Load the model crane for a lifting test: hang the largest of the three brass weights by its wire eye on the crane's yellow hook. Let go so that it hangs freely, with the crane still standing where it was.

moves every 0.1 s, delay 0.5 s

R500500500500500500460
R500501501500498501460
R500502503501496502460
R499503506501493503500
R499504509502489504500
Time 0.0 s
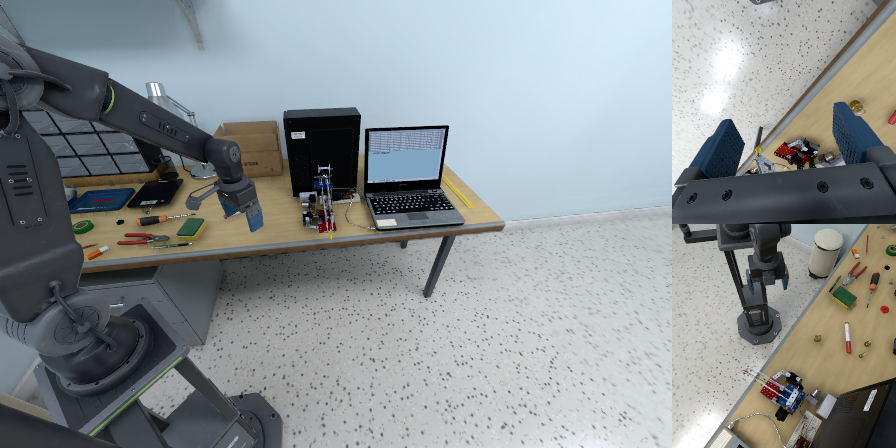C541 R436612385500600500420500560094

R499506512502486505500
R499508513503485506500
R500509514504484506460
R500509515505484506460
R499510515506484506460
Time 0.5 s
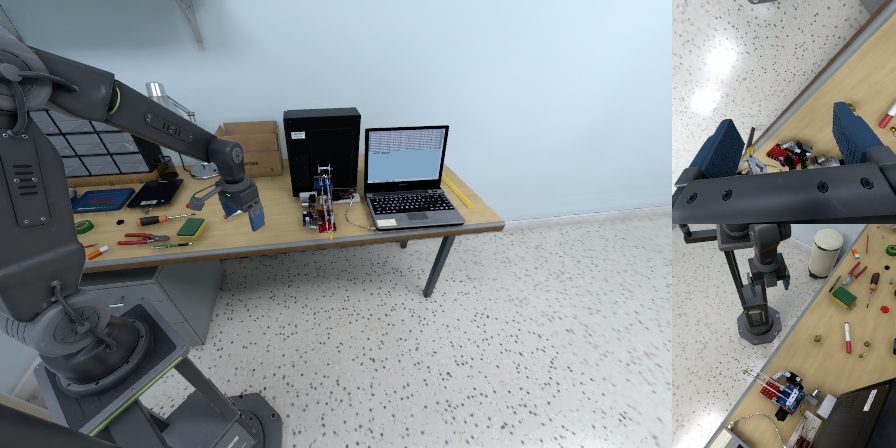C541 R436613387496600501414496551094

R499510515506484506467
R500510516506484505500
R501510516507484505500
R500511516508484505500
R500512516509484504500
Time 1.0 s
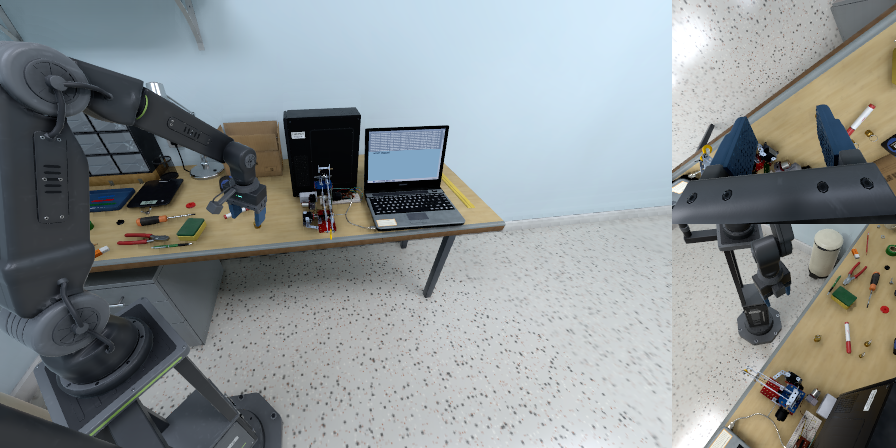C541 R436618395483598506404483523055

R500512516509484504500
R500512516509485504500
R500513516510485503500
R500513517510485503500
R500513517510485503500
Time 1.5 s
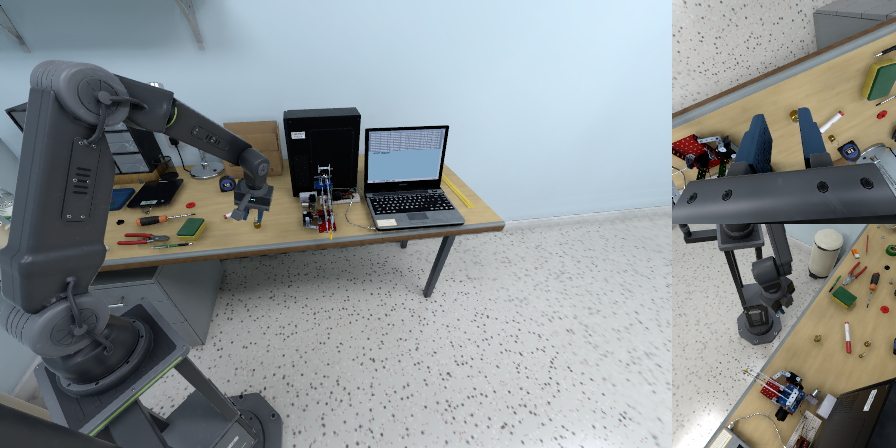C541 R436624404472595512404473491031

R500514516511486502500
R499515516512486502500
R499515517512486502500
R499515517512486501500
R499516516512487500500
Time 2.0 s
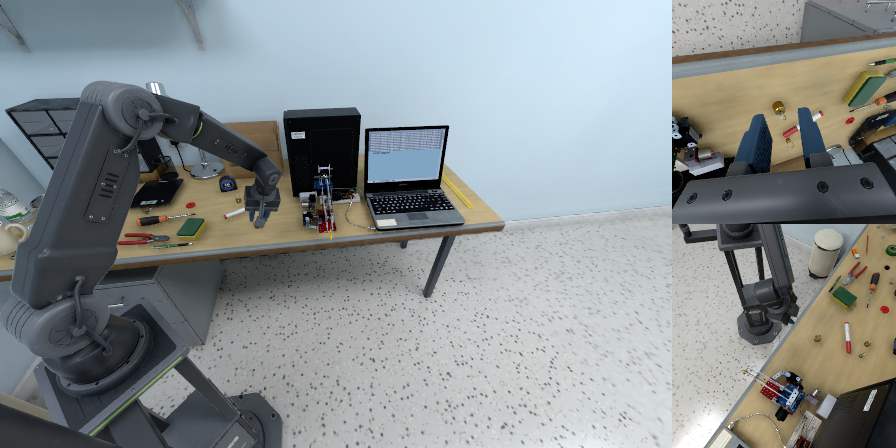C541 R436631413462590519413471460031

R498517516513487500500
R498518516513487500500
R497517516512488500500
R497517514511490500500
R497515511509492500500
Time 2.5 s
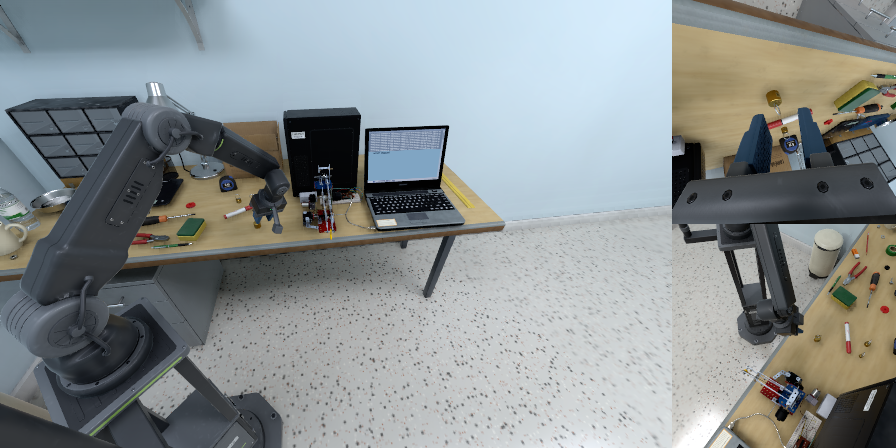C541 R435639421453584527428481434031

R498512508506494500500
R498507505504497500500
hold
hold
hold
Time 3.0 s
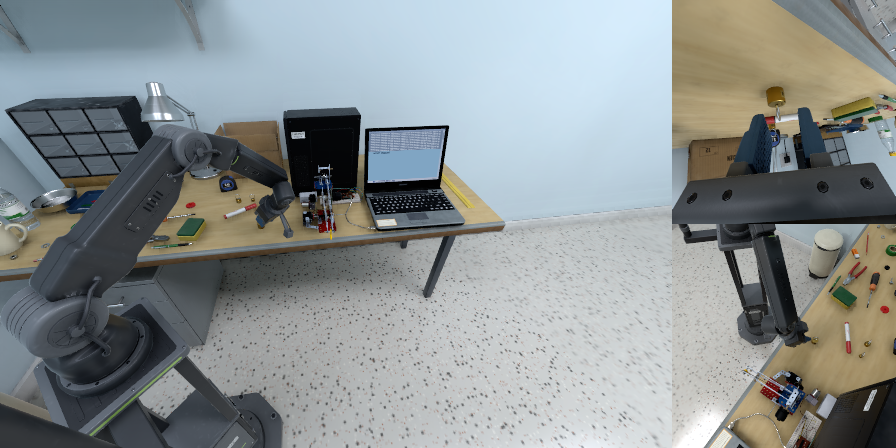C541 R434648429447578534443497418031

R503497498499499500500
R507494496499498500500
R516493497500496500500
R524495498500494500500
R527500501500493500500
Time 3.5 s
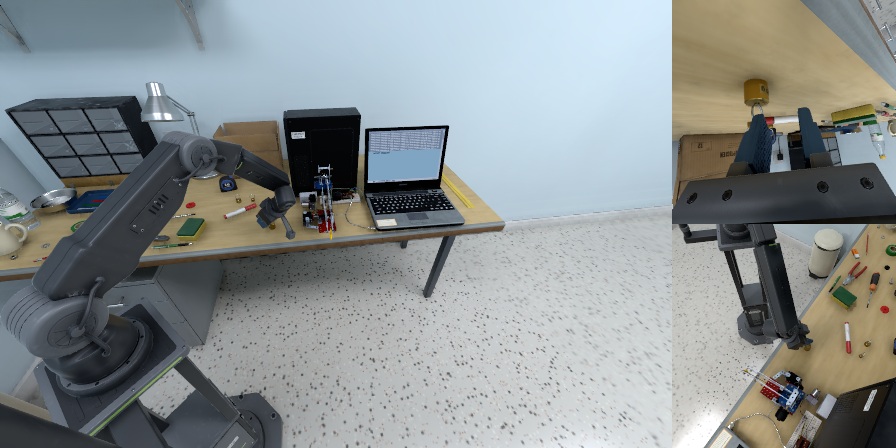C541 R433650431446576536445500416031

R525506503500494500500
R518507503500495500500
R512504501500497500500
R506502500
hold
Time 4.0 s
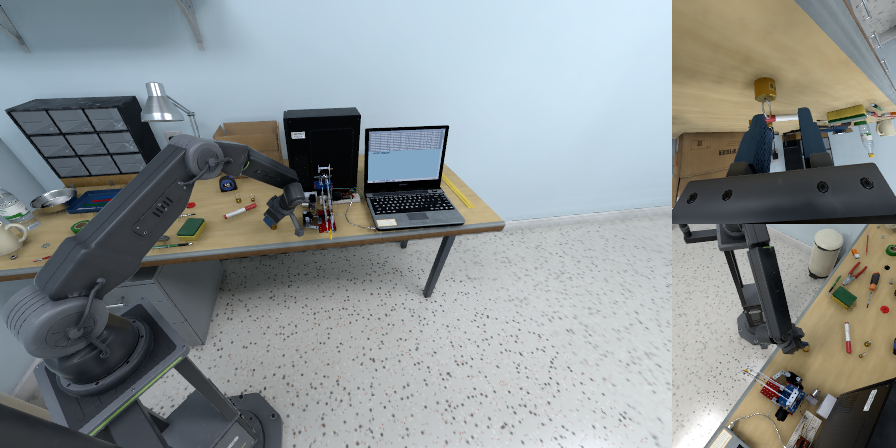C541 R443647430443577530453500412031

hold
R500500500
R500500501500499500488
R498504502
R495510503500500500500
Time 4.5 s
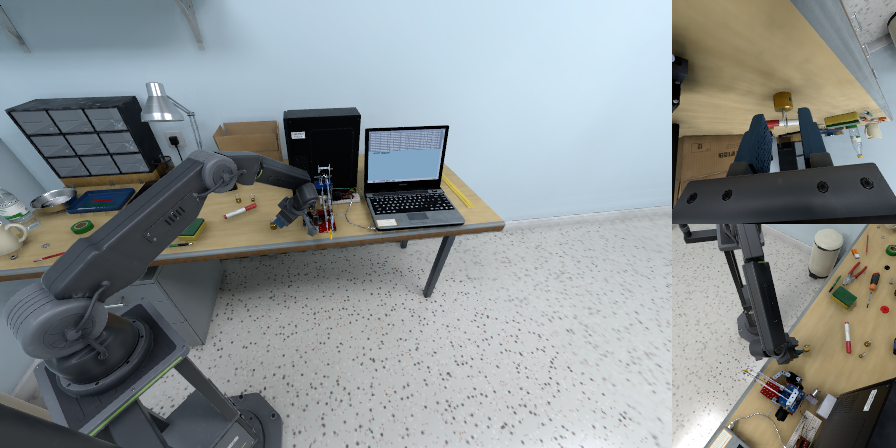C541 R448650430442576528457500410031

R492513505
R490513506500500500494
R490510505
R492507504
hold
hold
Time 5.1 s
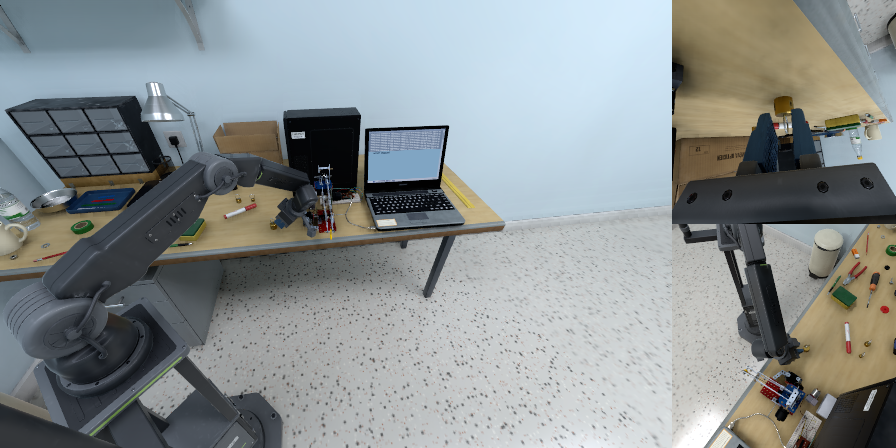C541 R447653432442576527458500409019

R500500500
R500500500500500500487
hold
hold
hold
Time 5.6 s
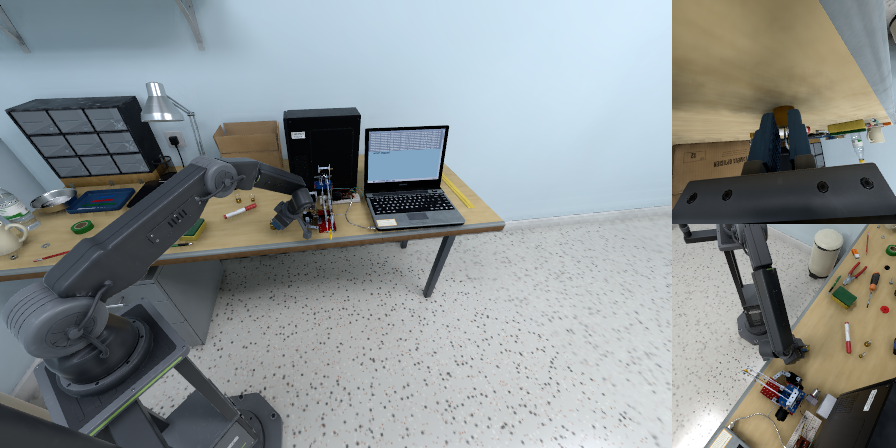C541 R443656433442576527458500409013

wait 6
R501494499499503499500
R502489498498506499500
R503485497497509499500
R504484495496512498500
R505485494495515498500
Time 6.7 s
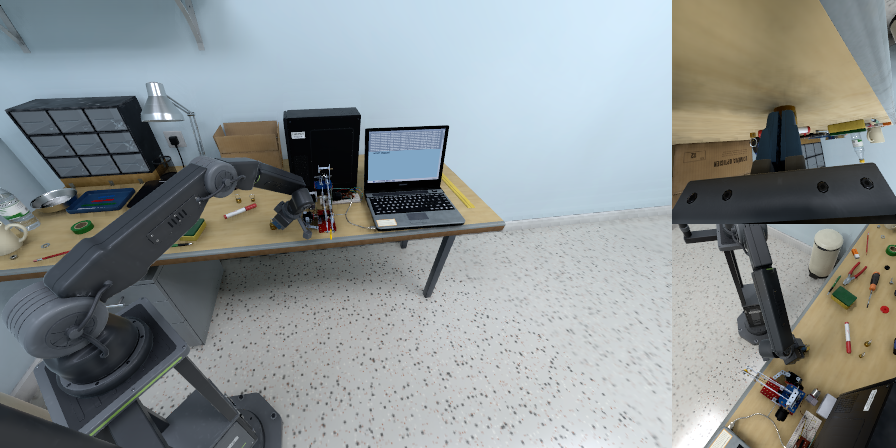C541 R443656433442576527458500409001

R506487494494517498500
R507489494494518498500
R507491493495517498500
R507493493496517499500
R507494493496518499500
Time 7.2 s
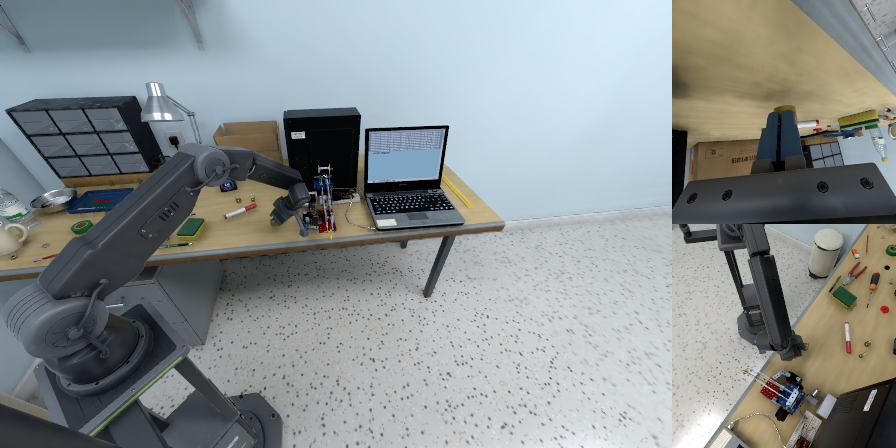C541 R445649431450580533441496419001

R507495494496518499500
R508496494496518499500
R508497494497518499500
R508498494498518499500
R507499494498518499500
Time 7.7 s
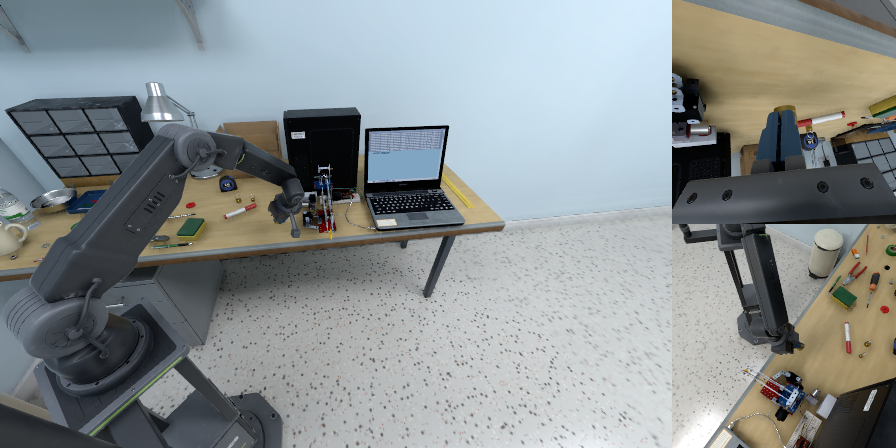C541 R449645428464585540418491444001

R507500494498518499500
R508500495499518499500
R508500495499518499500
R508501495500518499500
R508502495501518500500
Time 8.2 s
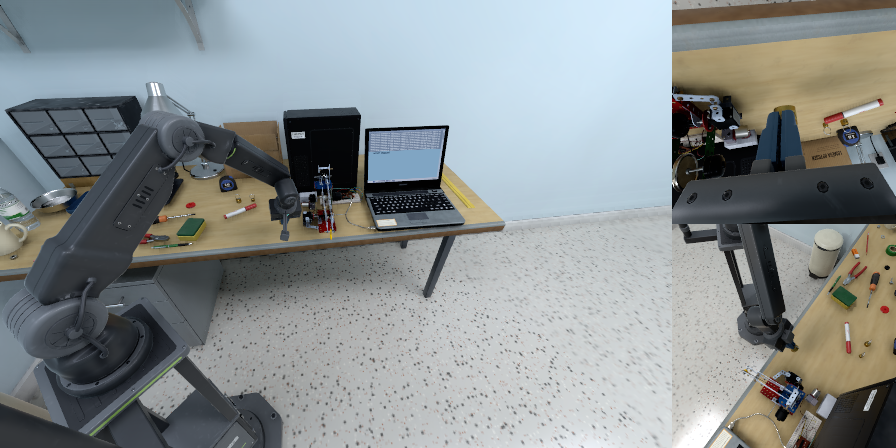C541 R453643424480587544404491475001

R508502495501519500500
R508501496502519500500
R508502497502518499500
R508503497503518499500
R507503498504518500500
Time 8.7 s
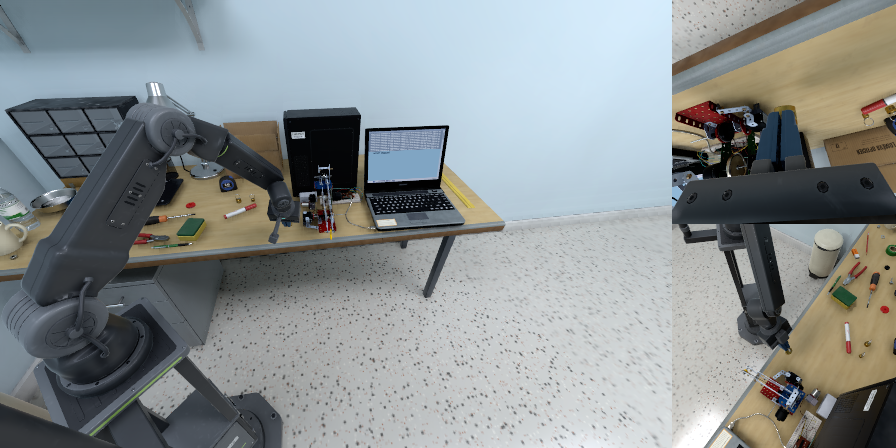C541 R457644421497588548401492509001

R507503498504518500500
R507504498505517500500
R507504499506517500500
R508504499506517500500
R507504500506517500500
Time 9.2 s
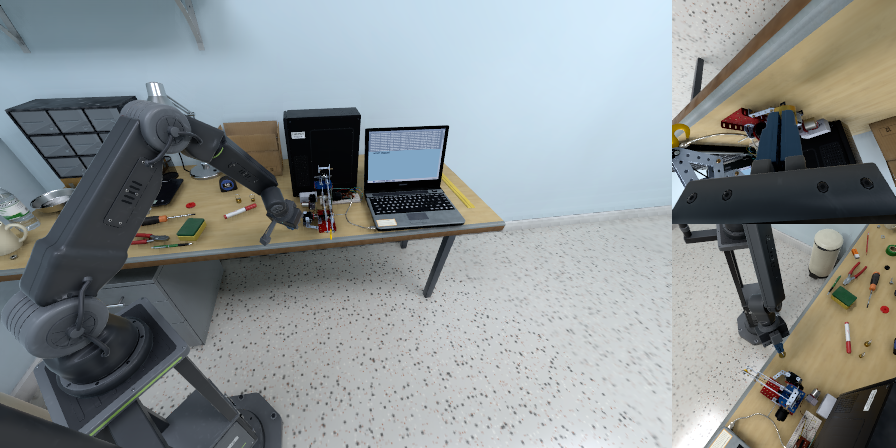C541 R462645420514585550410491542001

R507504501508517500500
R506504502509516499500
R505503503510515499500
R505503503511515500500
R505504503510513500500
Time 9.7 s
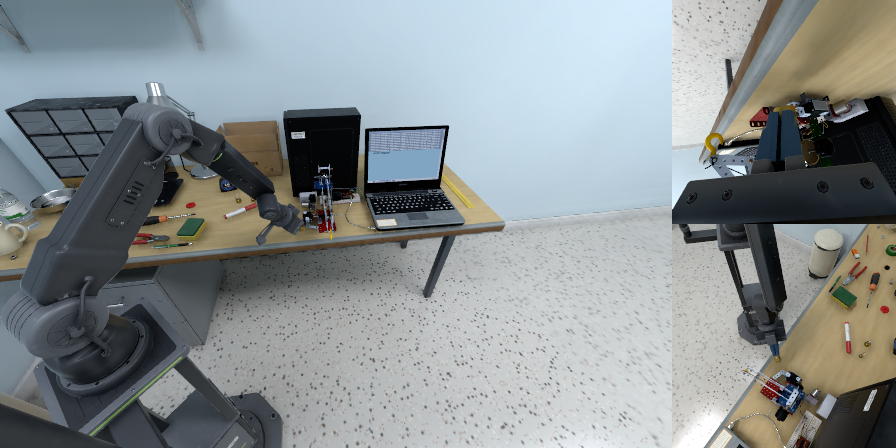C541 R466647419531580551427485567001

R504503503509511500500
R503502503507508500500
R502501502505505500500
R501501501502503500500
hold
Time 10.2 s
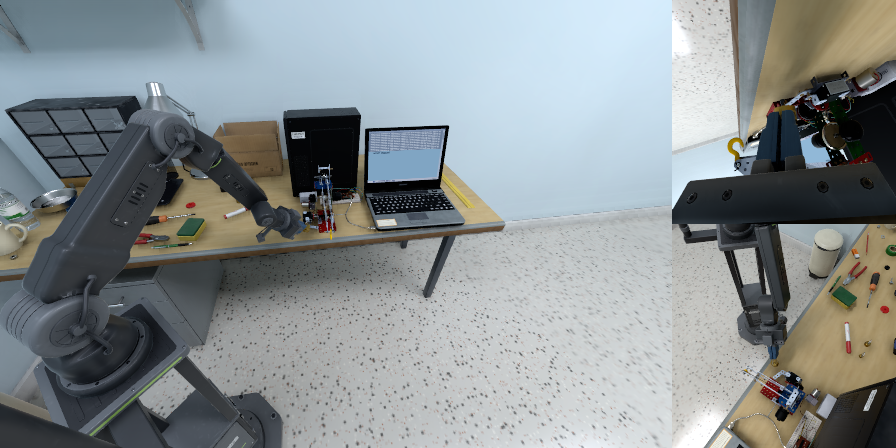C541 R469650421546571554448472581001

R500500501500500500500
hold
hold
R503500498501503500500
R508501497502506500500
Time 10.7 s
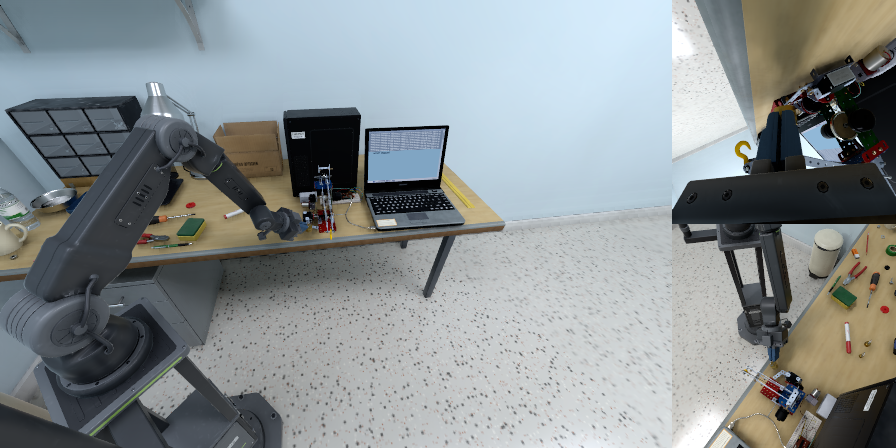C541 R470650421551567554456466583001

R514502495502510501500
R518503494503513501500
R520504493504514501500
R520504493504515501500
R518503494503513501500
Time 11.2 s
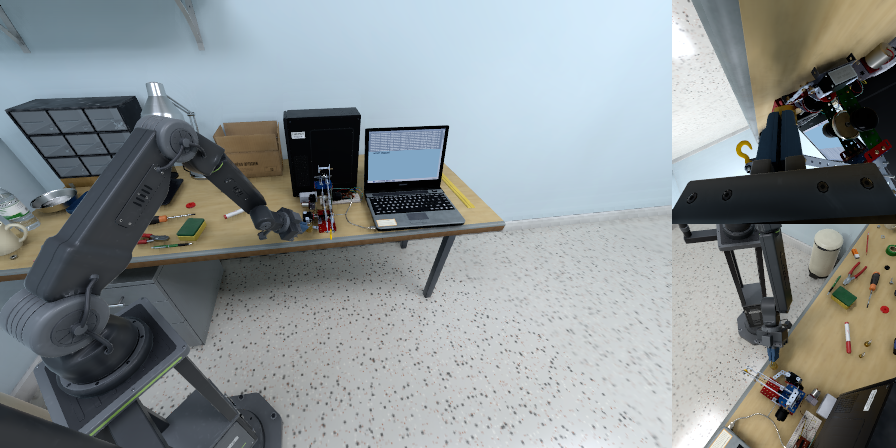C541 R471651421553566553460465584001

R516502496502510501500
R514501498501506500500
R513501500
R511500500
R509500500
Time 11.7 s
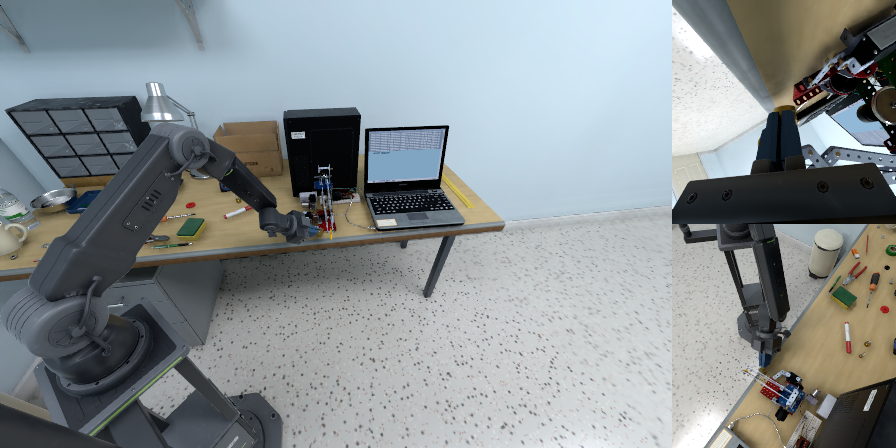C541 R481653418564564542483459589001

R506500499
R503500498
R502500497
R501500496
R500500496
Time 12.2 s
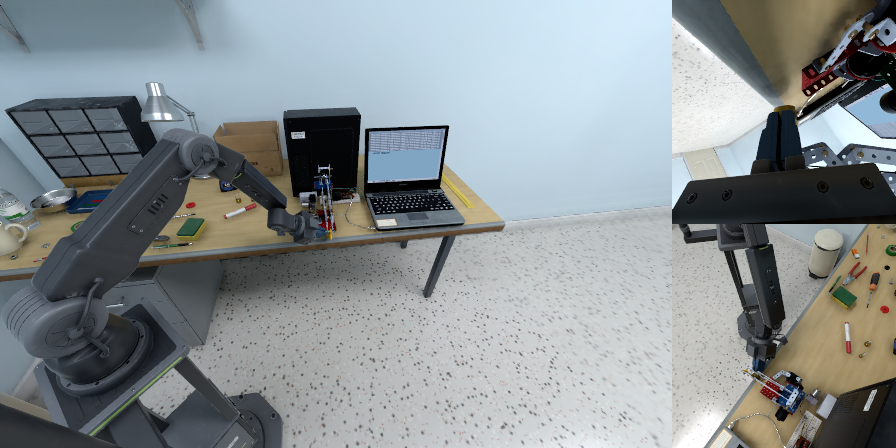C541 R488653417566564539487458590001

R500501496498500500500
R501503496492500499500
R501504495487500499500
R500504495485500499500
R501504495484500499500
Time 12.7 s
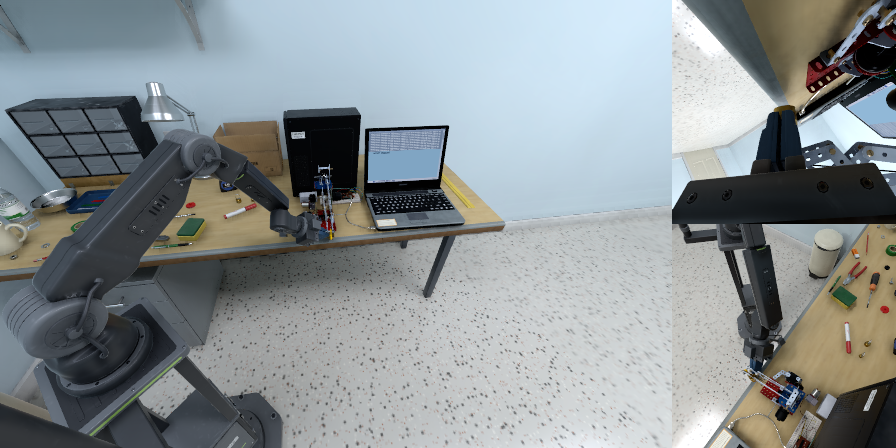C541 R489653415566564539487458590001

R501505496484499499500
R500505496485499500500
R500504496488499501500
R500504496491500501500
R500503497494500500500
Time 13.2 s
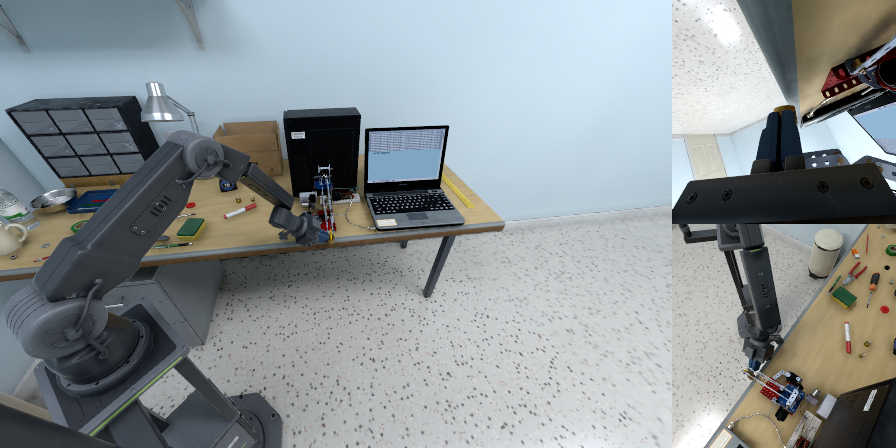C541 R489655413567570524487479597001

R500502499
R501501500499500500500
hold
hold
hold
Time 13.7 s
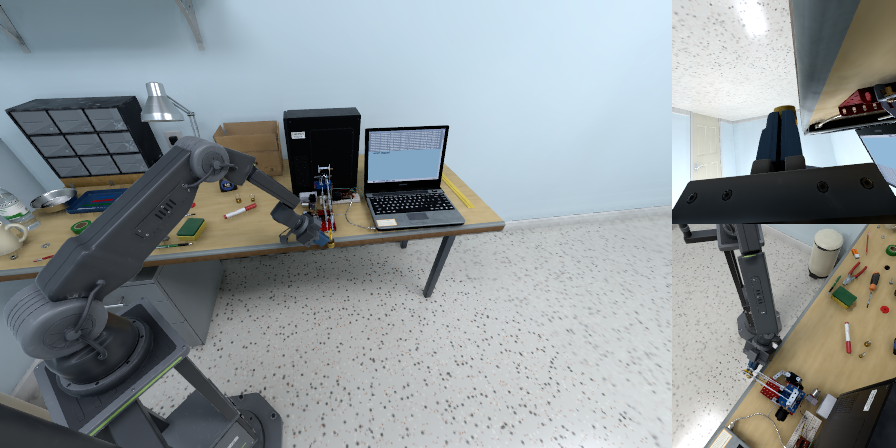C541 R489658411566574510486499599001

R500500500500500500514
R500500500500500500512
hold
hold
hold
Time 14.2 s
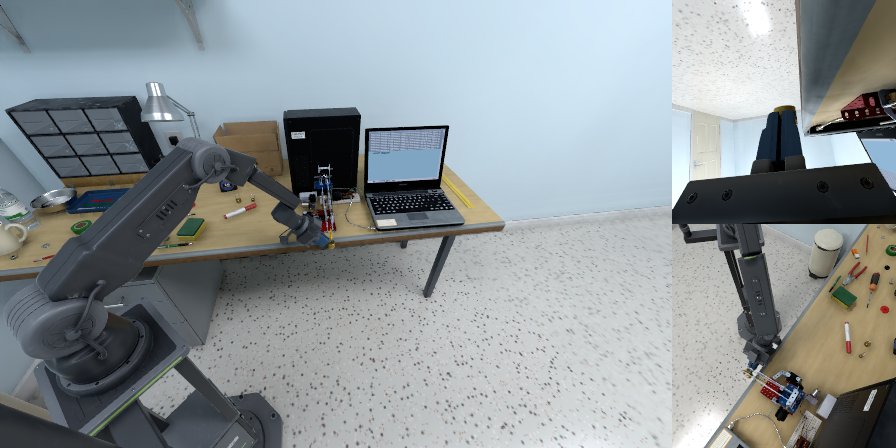C541 R489658411566574509486500599001

hold
R496499499
R489497498
R479492496500500500540
R470486493500500500540
R465482490500500500540
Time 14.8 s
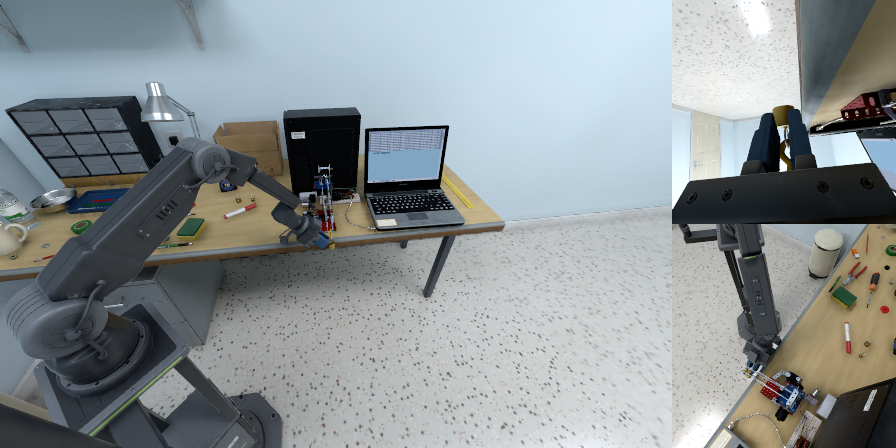C541 R489658411566574509486500599013

R465481489500500500540
R471483490499500500539
R480488493
R488493496
hold
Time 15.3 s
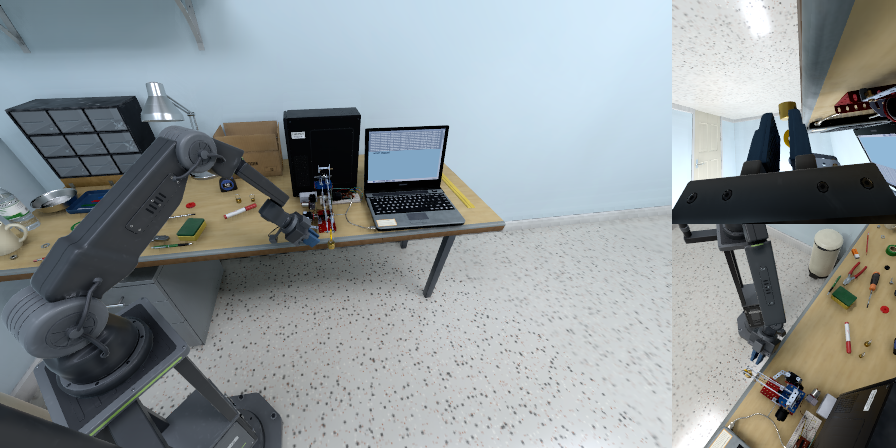C541 R477652408566574510486500599018

hold
hold
hold
hold
hold
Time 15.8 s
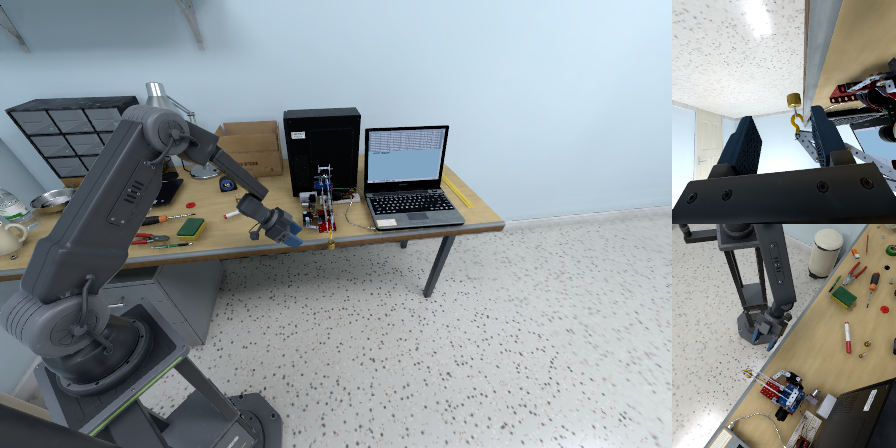C541 R467647405566574509486500599057

hold
hold
hold
hold
hold
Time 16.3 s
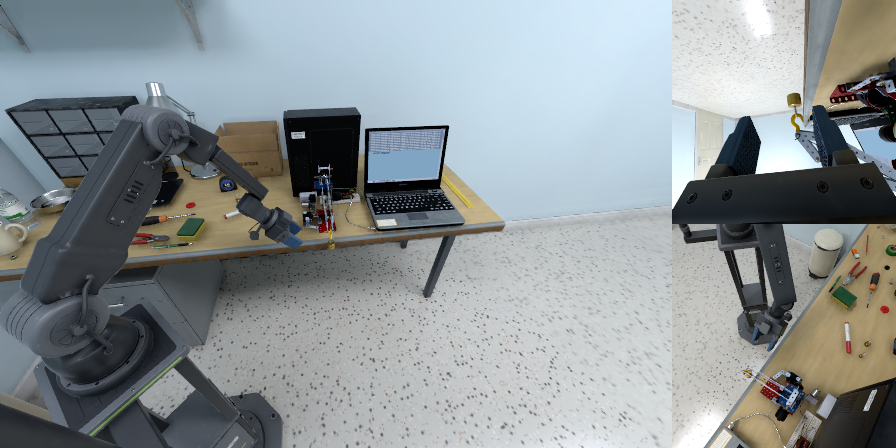C541 R468647405566574509486500599057

hold
hold
hold
hold
hold
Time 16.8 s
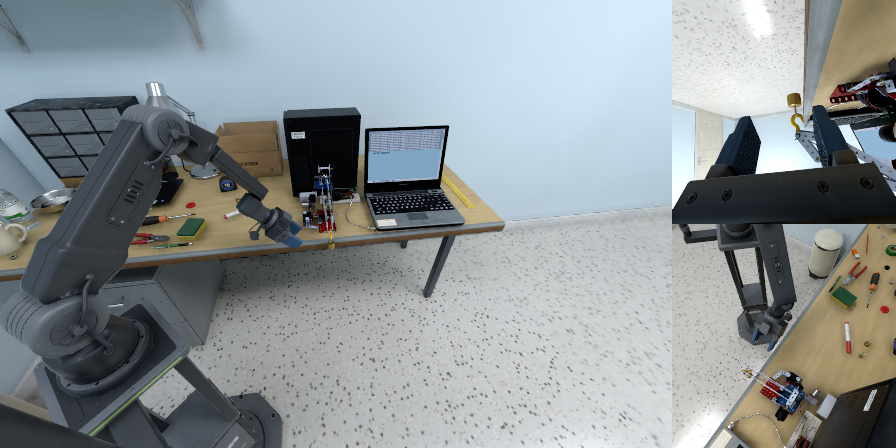C541 R468647405566574509486500599057

done
